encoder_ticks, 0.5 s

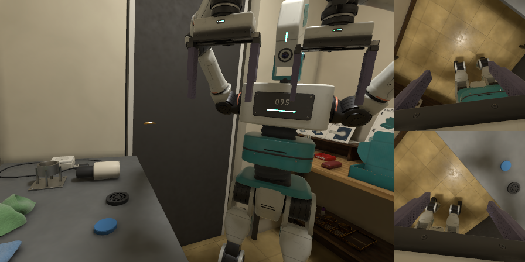R joints 137 15 -121 64 -43 98 -140, 501 -127 368, 0 0 -100, 0 -100 0, 128. L joints 145 26 -107 95 139 -97 64, 359 101 380, 0 0 -100, 0 -100 0, 128. Torso joints 370. Base. Camera 926 24 351, -89 -42 -16, -43 90 7
3610,2219,668,2778,1557,3161,450,128,3699,2346,836,3125,3630,942,2778,128,370,0,0,2048

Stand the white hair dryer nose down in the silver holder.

3610,2216,668,2775,1557,3163,450,128,3700,2350,836,3128,3629,942,2778,128,370,9,-1,1949
